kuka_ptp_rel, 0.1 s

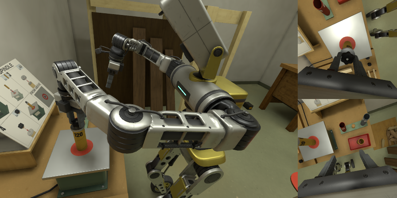R joints 106 63 -82 123 -86 97 64, 396 -242 360, 28 -1 -96, -6 -100 0, 72. L joints 96 4 -85 61 -87 98 -66, 515 -9 302, 0 0 -100, -83 56 0, 36. Torso joints 425. Base. Camera 375 458 695, -23 -82 -52, -97 21 10

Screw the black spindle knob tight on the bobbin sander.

L: PTP_REL {A1 -0.08, A2 0.01, A3 0.12, A4 0.01, A5 -0.11, A6 0.05, A7 -11.56}
L: GRIP(24.9)
